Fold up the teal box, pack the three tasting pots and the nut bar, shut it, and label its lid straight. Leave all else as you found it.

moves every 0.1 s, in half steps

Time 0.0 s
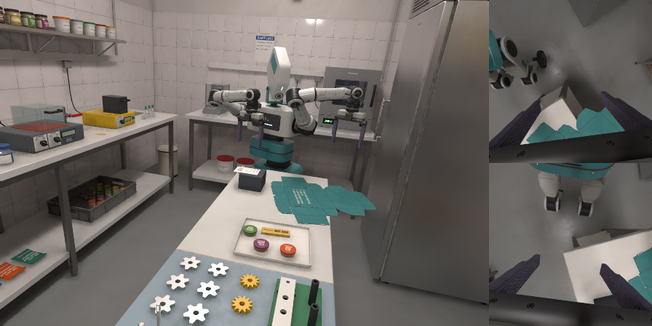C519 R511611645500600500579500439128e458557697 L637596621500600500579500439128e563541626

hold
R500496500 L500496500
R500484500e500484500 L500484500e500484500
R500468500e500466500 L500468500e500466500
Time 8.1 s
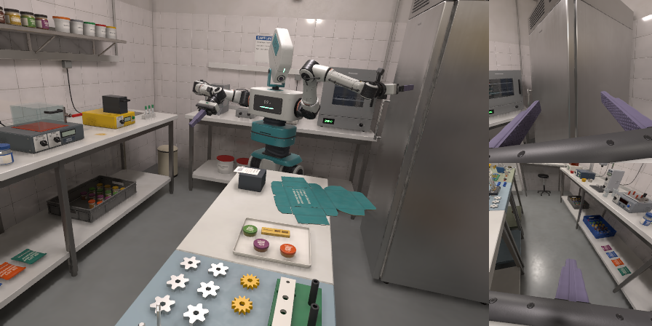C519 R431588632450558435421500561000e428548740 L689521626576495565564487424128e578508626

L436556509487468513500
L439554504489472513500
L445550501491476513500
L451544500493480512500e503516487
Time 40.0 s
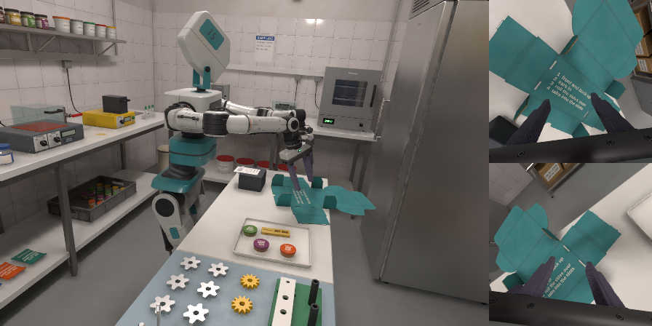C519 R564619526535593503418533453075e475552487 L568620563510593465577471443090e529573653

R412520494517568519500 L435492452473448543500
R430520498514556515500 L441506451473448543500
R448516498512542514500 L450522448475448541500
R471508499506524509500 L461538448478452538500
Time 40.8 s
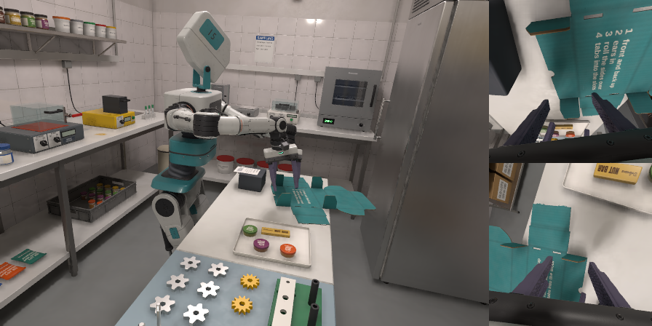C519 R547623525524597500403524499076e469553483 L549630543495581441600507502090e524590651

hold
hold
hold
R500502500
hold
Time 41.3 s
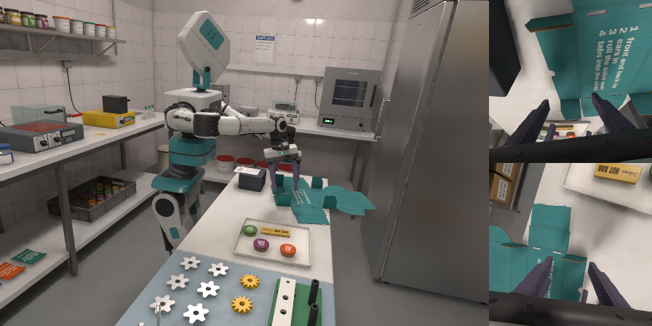C519 R547623525524597500403524499076e469553483 L549631543495581441600507501090e524591651

R498502500
hold
hold
hold
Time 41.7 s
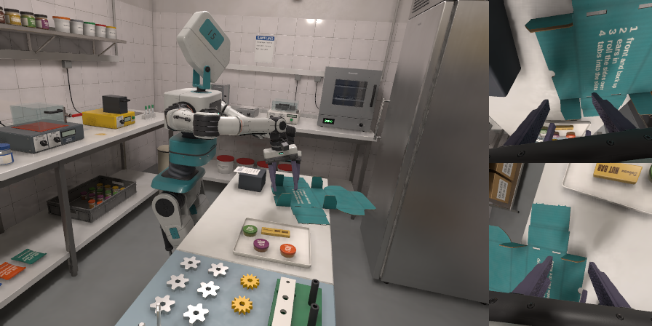C519 R547623525524597500403524499076e469553483 L549631543495581441600507501090e524591651

R502528500e505500503 L498530500
R502554501e509512504 L496556501
R504554501 L498556500
R506542501 L500538500
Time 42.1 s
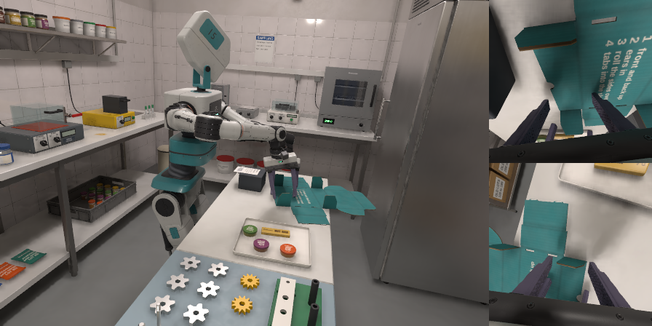C519 R548633525524597500403524499076e470555483 L549640543495581441600507501090e522594651

R516524500 L498530500
R527506502 L499530502
R529490501 L499532502
R529480499
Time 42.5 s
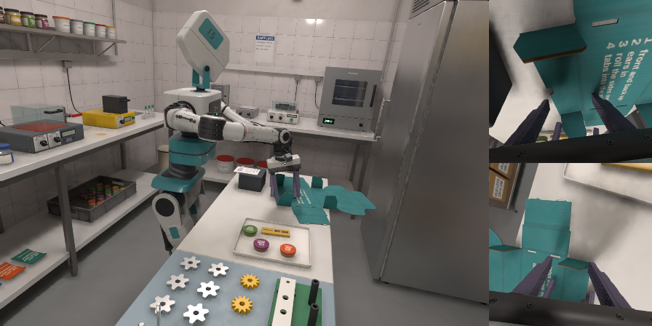C519 R552633526523597500403523499077e473556485 L549641543498580439600503502089e522596652

R533476498
R539478499500500500500
R541484500499500506500
R545490499501500512500
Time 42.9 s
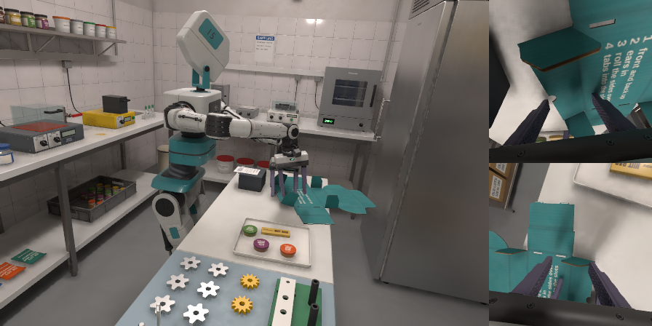C519 R558629526518598500402518499077e479555489 L550641543500580439600502502090e522596653

R548498501499500515500
R548506501500498516500
R546514501500500516500
R546524501499500515500
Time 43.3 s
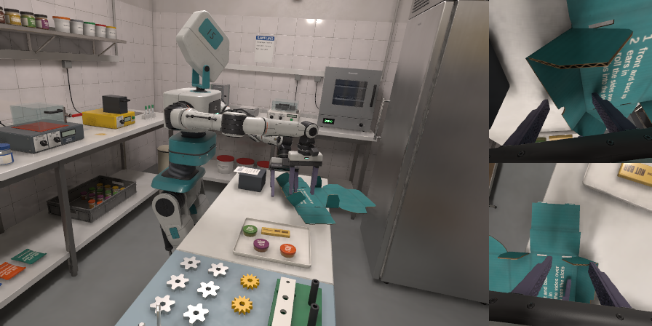C519 R565627526502600500400502499077e491555502 L550641543500580439600502502090e522596653

R543532500500500508500
R539540499
R526542498
hold
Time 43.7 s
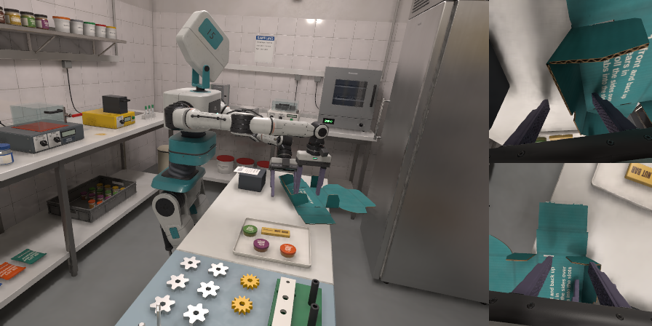C519 R570627526498600500400498499076e499557513 L550641543500579439600502502090e522596652

hold
hold
R517544496
R526546498
R528548497
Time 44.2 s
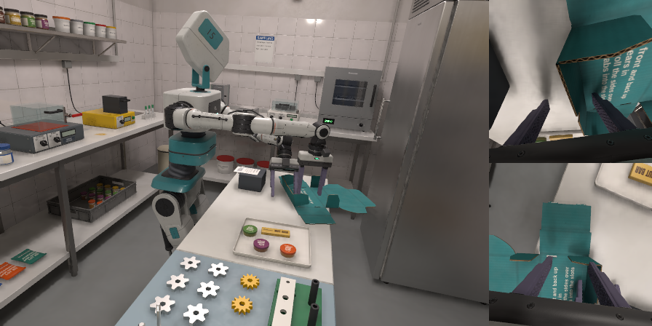C519 R573628527498600500400498499076e501558516 L550641543500579439600502502090e522596653

R524548496 L494524499505500511500
R514546497 L512506497506492507500
L534488494506484501460
L546486495503486497460
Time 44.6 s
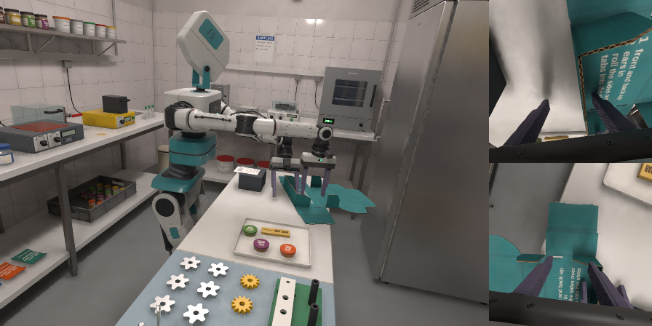C519 R576629527499600500400499499075e503559521 L553641543504581441600501508090e522595651

L534492496501496498460
L518500500500500500460
L508500498500500500460
L504502499500500500460
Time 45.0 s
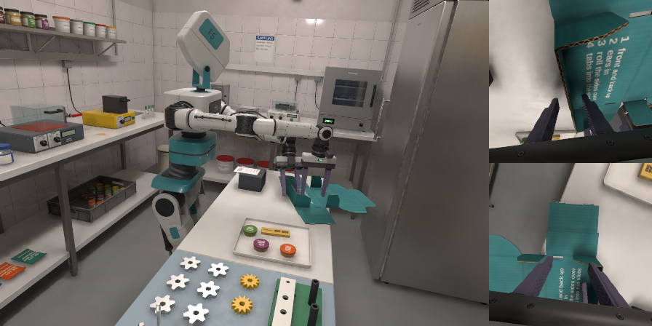C519 R577629527499600500400499499075e503559521 L557639543506581441600500510046e523593650

L501502498500500500460
L501504498500500502476
R497534495
R499506494
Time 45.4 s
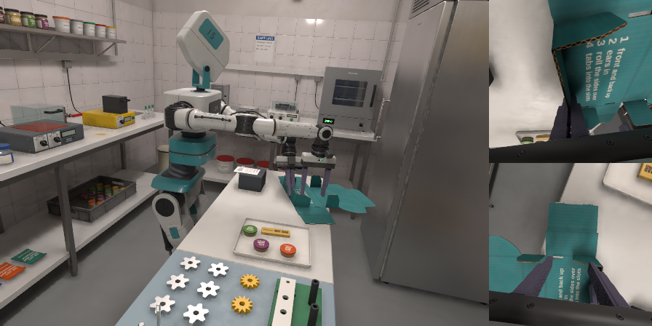C519 R576629527499600500400499499075e503559521 L557639543505581441600500510003e523593650

R501474498 L500504500
R509460512500502492500 L495504514502502500500
R516464531501506487500 L483504531502508500500
R513480544500510484500 L473504552500514502500
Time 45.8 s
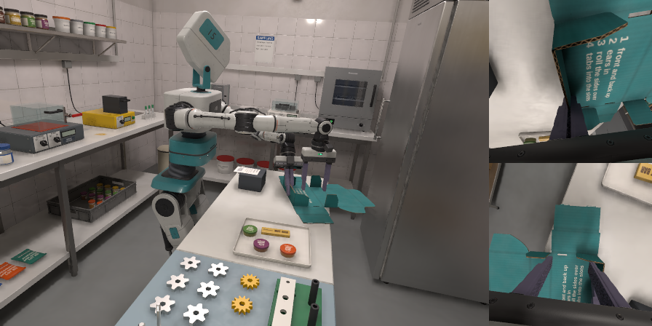C519 R578623530503600500400503501076e501555518 L556639545505581441600499507003e523594654

R505494548500514482500 L466504566500518502500
R499500548500514482500 L460504573500520502500
R499502548500514482500 L458504572500520502500
R504508540500512484500 L464504564500518502500
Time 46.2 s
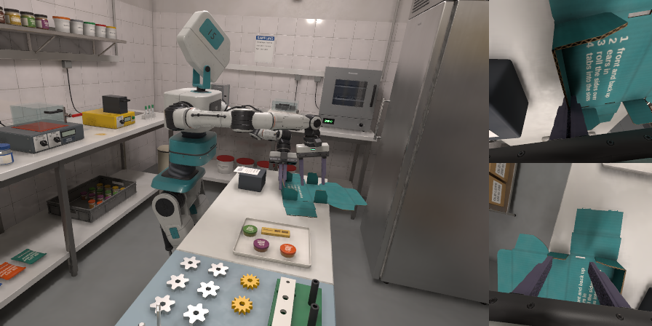C519 R578622540517598497402517511076e498552512 L548639560497581441600499493003e523597669

R508516531501510485500 L472504554501516504500
R511522518500506492500 L481504540501510504500
R510524508 L488508526501506504500
R509518502 L493524512
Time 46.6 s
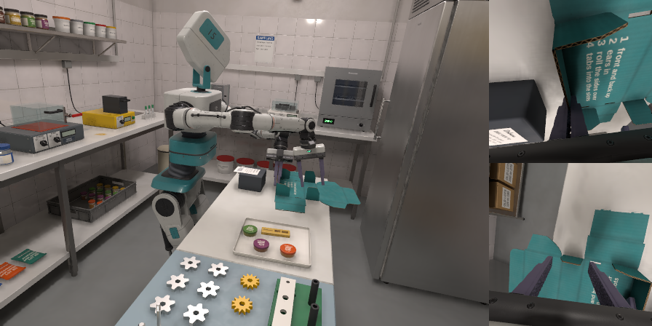C519 R580626545524597496404524516076e498554512 L544639569491581442599499484003e522598677

R506514499 L497542505
R506508499 L497548505
hold
hold
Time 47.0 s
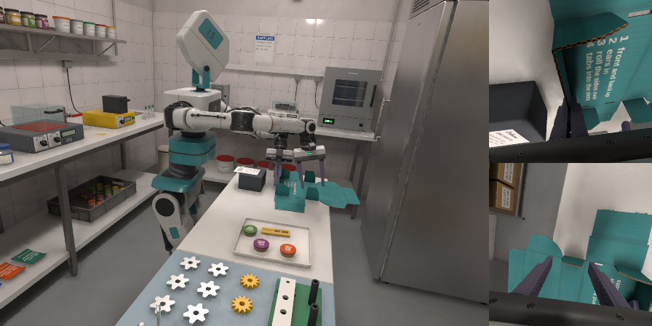C519 R581627545524597496404524516076e499555513 L544639569492580441599498484003e522598678

hold
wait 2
R506504499
R507504496
hold
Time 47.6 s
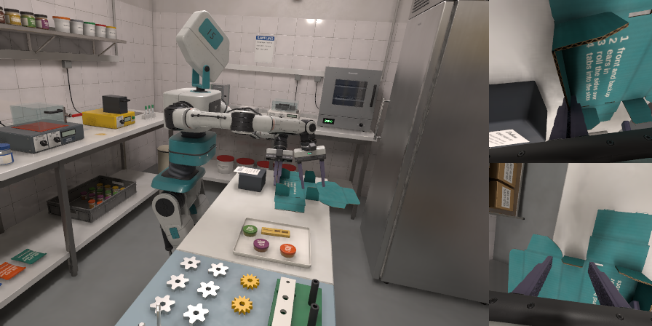C519 R581627544524597496404524516076e499555513 L544639569492580441599498484003e522598678

R504504499
hold
hold
R504532501e500506502
R507558504
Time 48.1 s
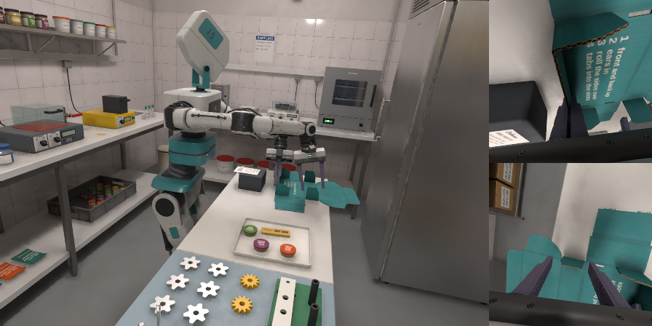C519 R581629545524597496404524516076e499556514 L544639569492580441599498484003e522598678

R505560503
R500544502
R486526501
R474510502
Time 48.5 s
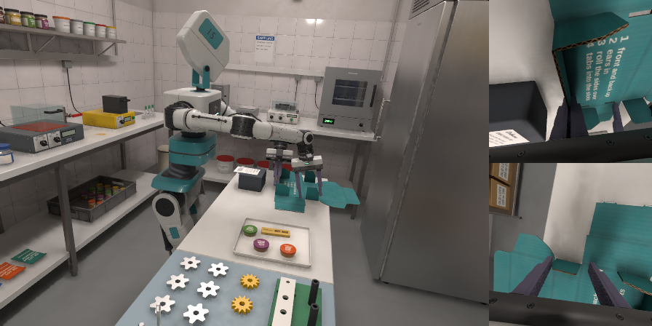C519 R580638546525597496404525516077e499559513 L544639569492580441599498484003e522598678

R472494503
R468488504
R466486504500500510500
R463484507502500518500
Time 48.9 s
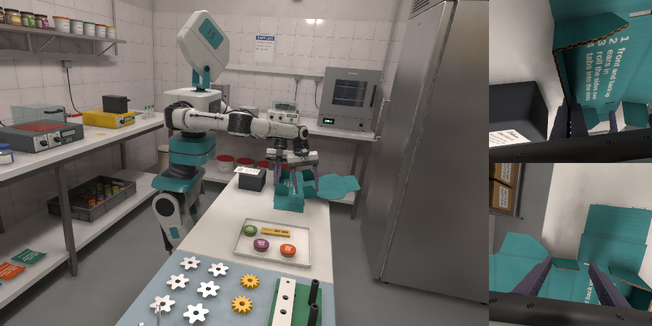C519 R575634546525597496405526516078e497556509 L543639569491580441598498483003e522598678

R458486506504500526500
R456490504504500532500
R456494506504498534500
R457500508504498534500
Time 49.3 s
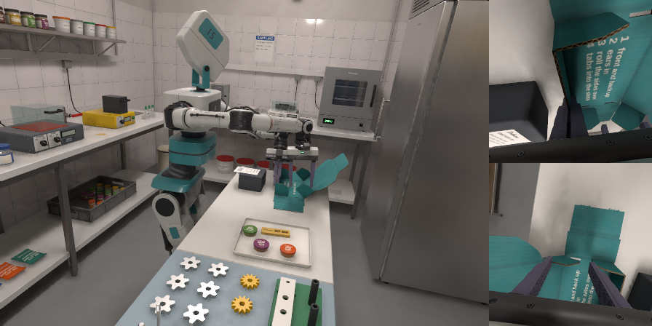C519 R567628547507600499402507516077e498554511 L543639569491580441598498483003e522598678

R456508506504500534500
R458514506506500534500
R462524505504500526500
R468532504
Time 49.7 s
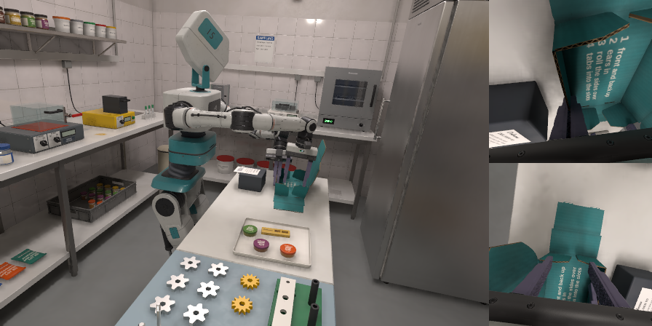C519 R560627549492600502402492517076e499554514 L543639569491580441598498483003e522598678

R478534501500498510500
hold
hold
hold
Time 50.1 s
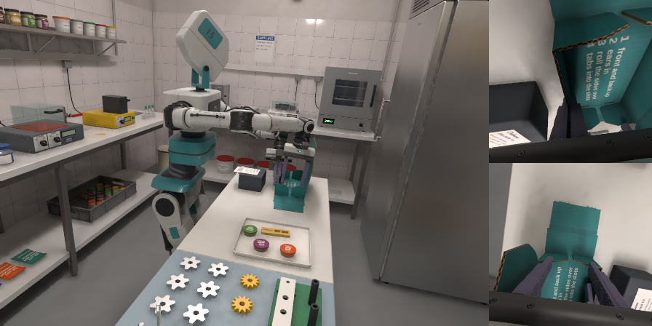C519 R558628549492600501402492516075e498554513 L543639569491580441598498483003e522598678

R498538499499502496500
R496546501498502484494 L501544504505498505521
R497544503500500490500 L500530502
R497540505 L500512502505500505500
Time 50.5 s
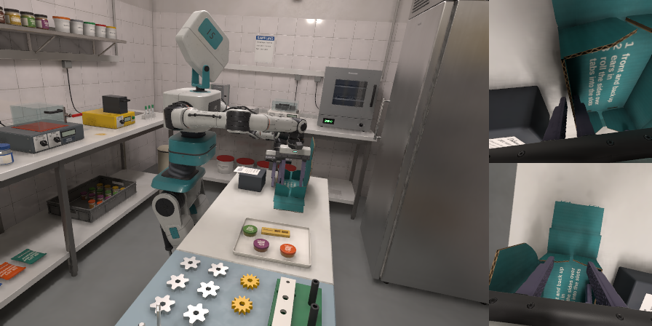C519 R558629549502600500402502518069e495553507 L543641570490581443598500483023e522599678

R497538505 L505480497
L506468509
L511442538
L517414562500502500500
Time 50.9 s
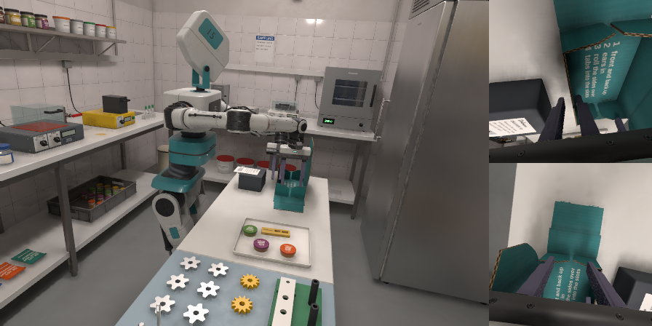C519 R558629549502600499402502518069e495553508 L544631576490581442598499483024e523595680

L522414573505512495500
L527430576511526487500
L535458578520542479500
L544482580526556471476
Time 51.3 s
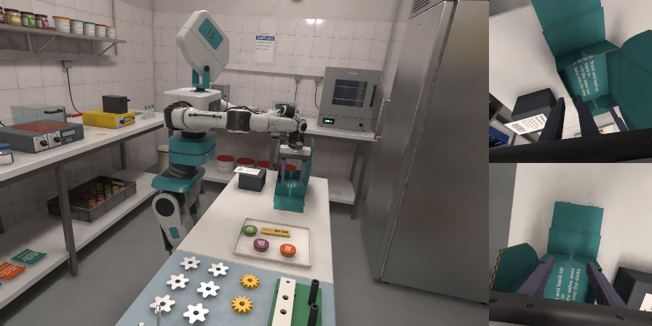C519 R558629549502600499402502518069e495553508 L550617593489588453591489459024e526584687

L548494581527562467500
L550498580528562464500
L551502582528562464500
L549506583528564464500
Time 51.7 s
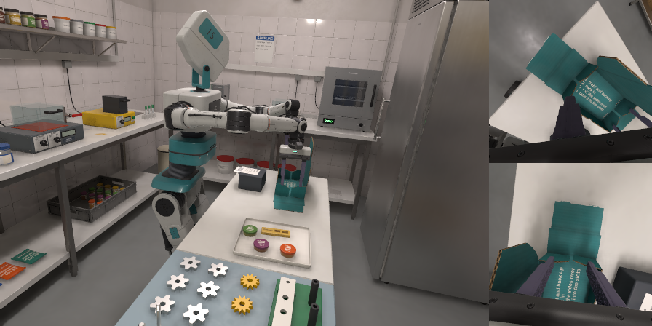C519 R558629550502600499402502518068e495553508 L560616611498597476557481420000e528575689

L545512584528562464500
L541516585528562464500
L539518585529562466500
L537522584529562466500
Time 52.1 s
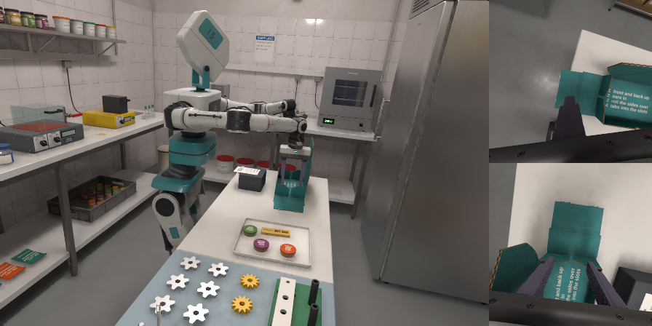C519 R558629550502600499402502518068e495553508 L569619629518598493509491401000e525571697

L532536574525554469500
L529552561519542477500
L519556537511524487500
L510548514
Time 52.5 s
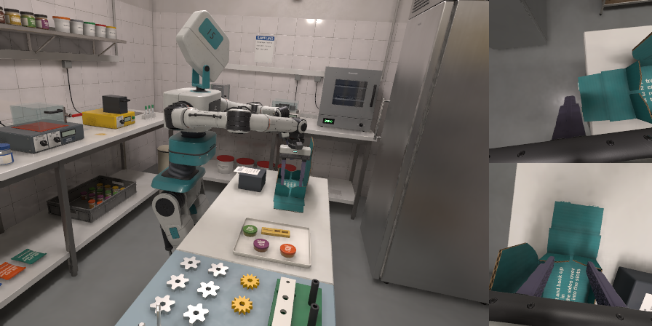C519 R558629550502600499402502518068e495553508 L573629640532595498483503402000e519574708

L504530501
hold
hold
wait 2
L506504499
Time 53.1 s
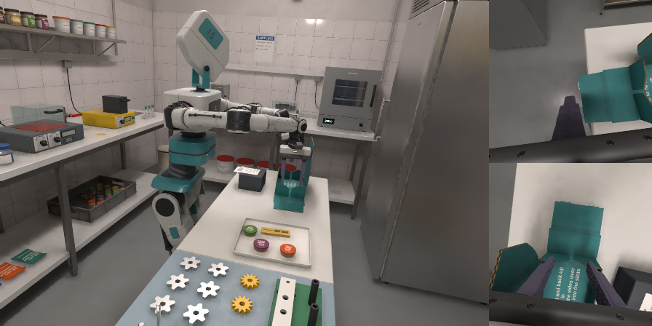C519 R558629550502600499402502518068e495553508 L573631640531595498483503401000e519575709

L508506498
L508506498
hold
hold
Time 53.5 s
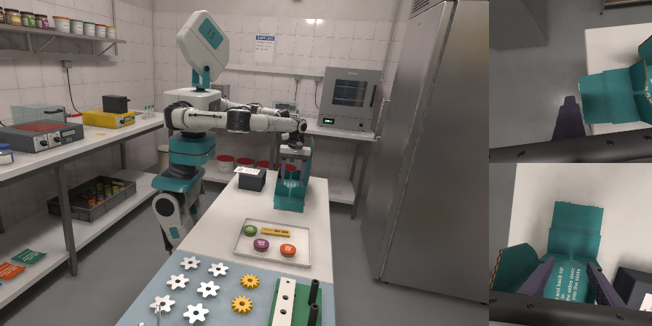C519 R558629550502600499402502518068e495553508 L574631640531595498483503401000e519575708

L505540495
L504572491
L504564491
L504536491
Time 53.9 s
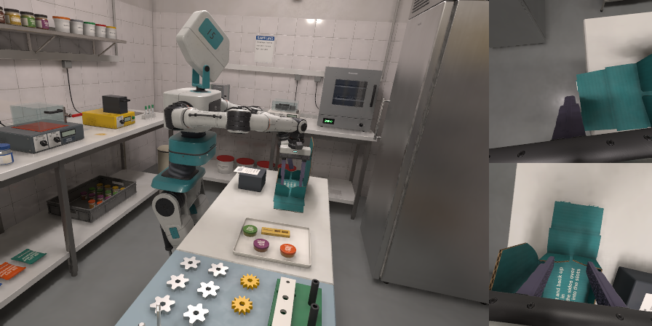C519 R558629550502600499402502518068e495553508 L574642639531595498483503401000e519579707

L501518485
L500506482
L501492485
L502478491
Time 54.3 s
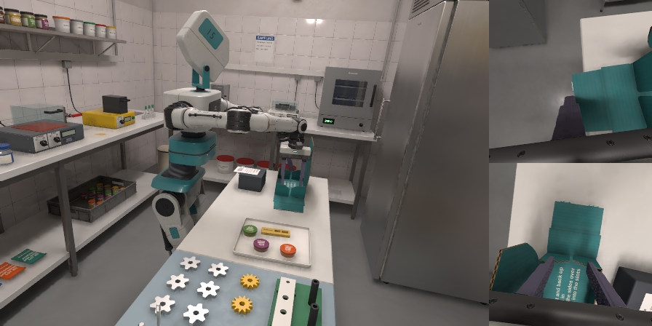C519 R558629550502600499402502518068e495553508 L573641637532595498484504401000e520580705

L502466491
L503460487e509474496
L502452481e512472491
L501448477
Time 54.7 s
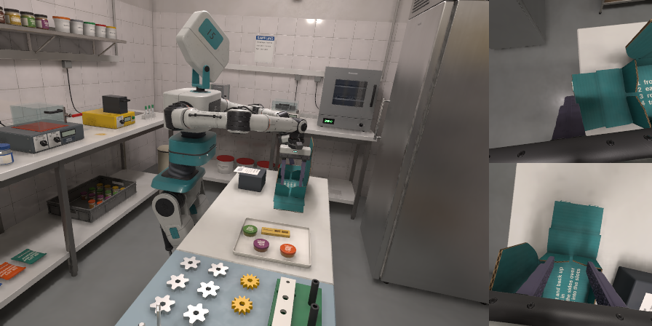C519 R558629550502600499402502518069e495553508 L573631634531595498483504401000e522576704

L499448471
L499458471
L503498497
L510540524
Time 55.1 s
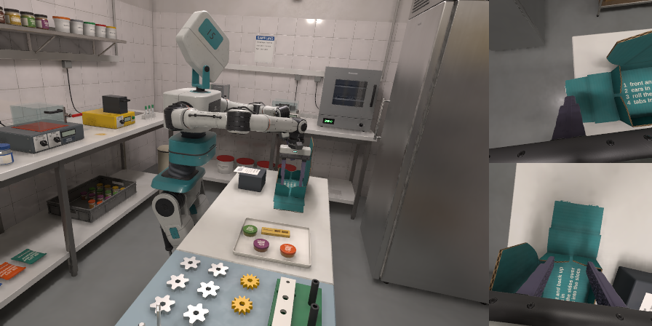C519 R558629550502600500402502518068e495553508 L572627632531595498483503401000e524573701

L511564538
L510568535
L508562523
L507550511
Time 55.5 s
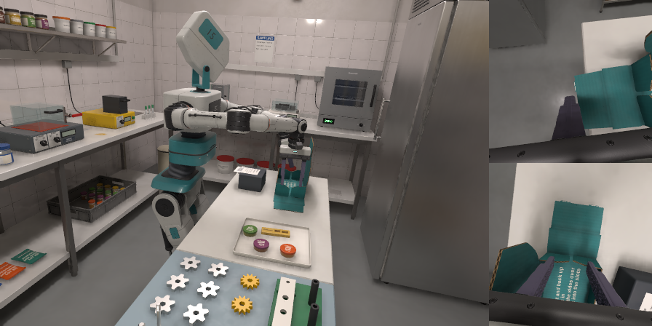C519 R558629550502600500402502518068e495553508 L574640638531595498483503401000e520578706

L503532495
L501512485
L503490485
L503470489
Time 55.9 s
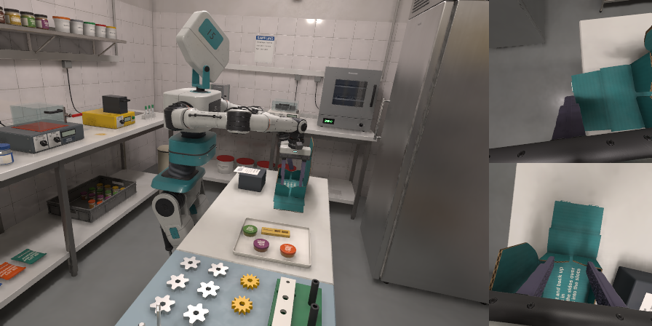C519 R558629550502600500402502518068e495553508 L573640636532595498483503401000e520579705

L501450485
L499434478
L498428466
L497430453
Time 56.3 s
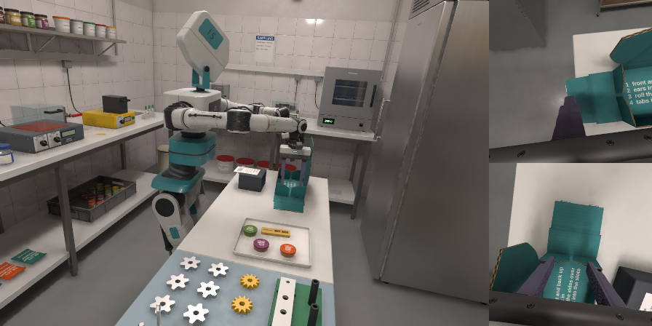C519 R558629550502600500402502518068e495553508 L572625630532595498483503401000e523574702

L497436443
L494446433
L493460430
L494470432500502502540
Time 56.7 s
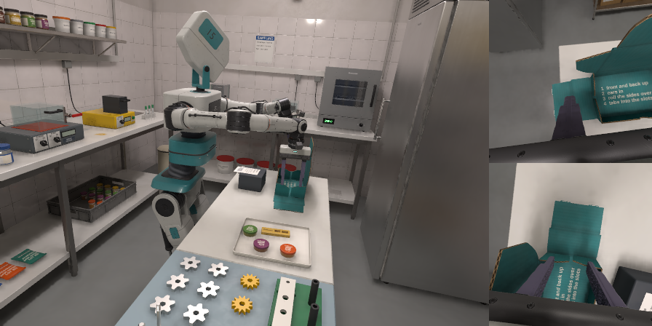C519 R558629550502600500402502518068e495553508 L570613616531595498483503402000e529568689

L496484450500502502540
L499494471500500500540
L503502487500500500540
L505504495498500500534
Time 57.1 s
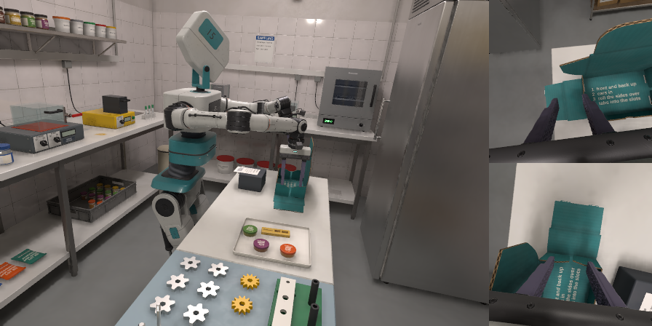C519 R558629550502600500402502518068e495553508 L569611610531595498483504402061e530567682

hold
hold
hold
hold
L514516548492502502460
